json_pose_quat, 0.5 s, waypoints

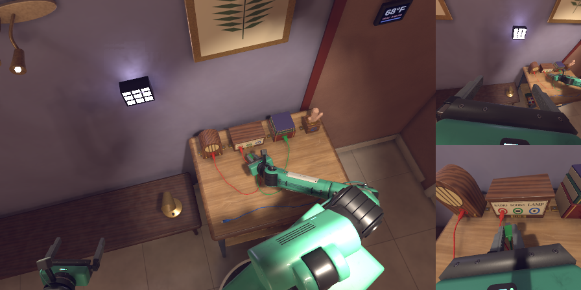R 558 -358 892, 80 -18 -57, -23 -97 -1, 17. L 501 367 1445, 68 -52 -53, -64 -76 -8, 110. Base. Camera 92 154 2381, 37 -26 -89, -64 -77 -5
{"right": {"position": [0.558, -0.358, 0.892], "rotation": [0.047, 0.881, -0.105, 0.459], "gripper": 0.017}, "left": {"position": [0.501, 0.367, 1.445], "rotation": [0.134, 0.813, -0.319, 0.468], "gripper": 0.110}, "base": [0.000, 0.000, 0.000]}

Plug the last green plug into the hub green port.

{"right": {"position": [0.586, -0.387, 0.871], "rotation": [0.095, 0.868, -0.201, 0.444], "gripper": 0.000}}
